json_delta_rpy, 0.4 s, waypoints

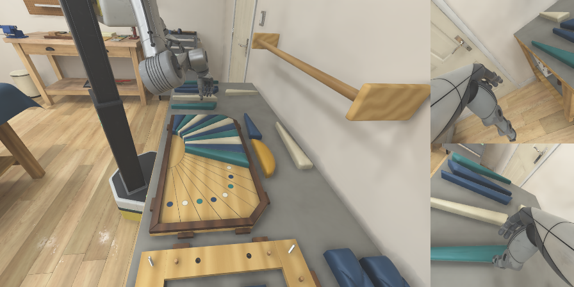R 341 -227 894, -6 -5 -100, 83 55 -8, 47, tips 13 19 134, 25 82 135, 7 82 135, -11 83 131. L 481 399 973, 0 0 -100, -91 42 0, 104, tips 9 10 133, 25 -112 135, 6 -113 135, -11 -113 131. Base. Camera -188 -1036 1296, 49 63 -61, 81 -58 5

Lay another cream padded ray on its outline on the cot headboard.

{"right": {"position": {"x": 28.2, "y": 99.3, "z": -3.1}, "rotation": {"roll": 2.7, "pitch": -3.1, "yaw": 29.1}, "grip": 0.46, "thumb": {"thumb_x": -0.3, "thumb_y": -0.5, "thumb_z": 0.0}, "index": {"index_x": 0.0, "index_y": -0.4, "index_z": 0.0}, "middle": {"middle_x": 0.2, "middle_y": 0.3, "middle_z": -0.1}}, "left": {"position": {"x": 0.3, "y": 0.2, "z": -0.2}}, "base": {"forward": 0.0, "left": -0.3, "turn_left": 0.0}}
